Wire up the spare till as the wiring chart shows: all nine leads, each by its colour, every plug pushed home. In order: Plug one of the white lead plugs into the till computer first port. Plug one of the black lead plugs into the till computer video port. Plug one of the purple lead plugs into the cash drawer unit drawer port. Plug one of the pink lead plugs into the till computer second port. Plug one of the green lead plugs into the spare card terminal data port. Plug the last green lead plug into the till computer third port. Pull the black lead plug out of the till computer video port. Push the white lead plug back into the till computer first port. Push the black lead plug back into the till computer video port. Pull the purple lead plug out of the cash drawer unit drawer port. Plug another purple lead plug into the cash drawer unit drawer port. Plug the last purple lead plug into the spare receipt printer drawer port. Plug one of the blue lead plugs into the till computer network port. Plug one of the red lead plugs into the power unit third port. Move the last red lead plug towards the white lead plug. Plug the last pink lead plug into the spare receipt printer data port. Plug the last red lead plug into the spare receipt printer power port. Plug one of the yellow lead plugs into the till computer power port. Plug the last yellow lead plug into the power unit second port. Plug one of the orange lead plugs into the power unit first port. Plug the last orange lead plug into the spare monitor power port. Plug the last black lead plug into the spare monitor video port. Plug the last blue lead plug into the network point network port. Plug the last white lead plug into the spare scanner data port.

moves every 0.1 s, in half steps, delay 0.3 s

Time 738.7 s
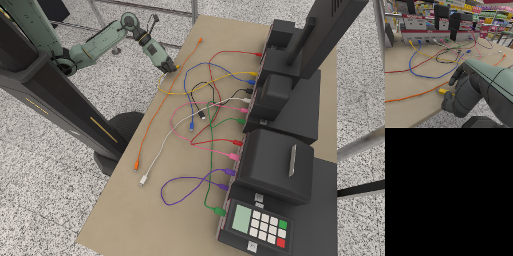C562 R472665426544588517539498408009t522537629i523577630m508553589r487548579e356633404

hold
R500508500t500499501
hold
Rt499498501
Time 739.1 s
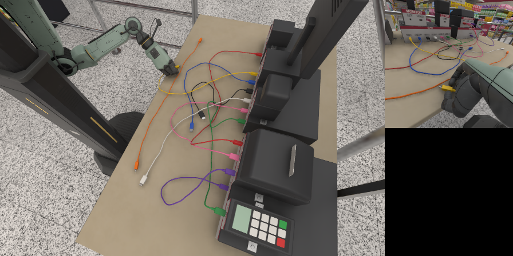C562 R473670427544588518539499408008t522538628i523577630m508553589r487548579e356633404

Rt499499501i500499500
Rt499503501i500495500
R500508500
hold
Ri500496501
Rt499501501i500496501
Rt499496501i500495500
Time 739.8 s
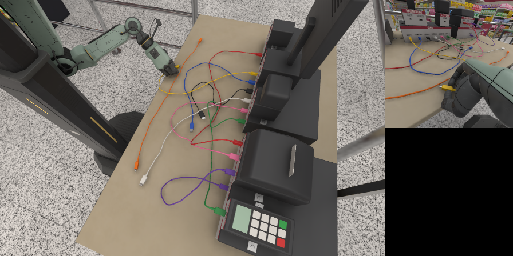C562 R473670427544588518539499408004t523539628i524573630m508553589r487548579e356633404

Rt499498500i500500499
Rt500507497i501493496m500500499r500500498
Rt501515493i503487492m500500496r500500496
Rt502520491i504482490
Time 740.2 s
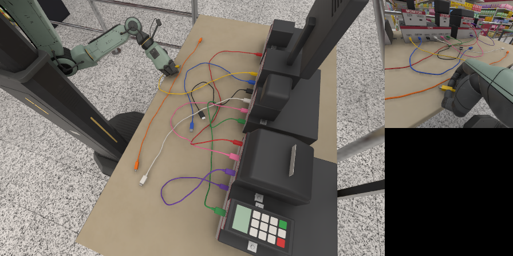C562 R473670426544588518539499408002t523540628i524569631m508553589r487548579e356633404

Rm500500496r500500496
Rt501520491i503482489m500500496r500500497
Rt502520490m500500496r500500497
R500502498m500500496r500501497
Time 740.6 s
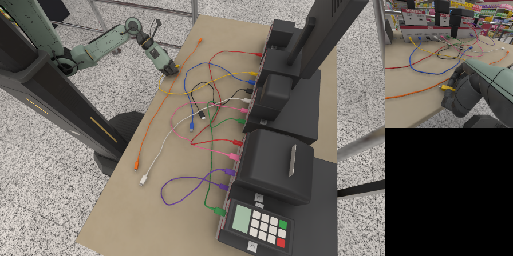C562 R473670427544588518539499408000t524541627i526568630m508553586r487548576e356633404

R500484496m500500496r500501497
R504458494500502500500
R511434481500506500500t501516492i503484491m500500497r500501497
R516424467500512500500t501512494i503488493m500500497r500501497
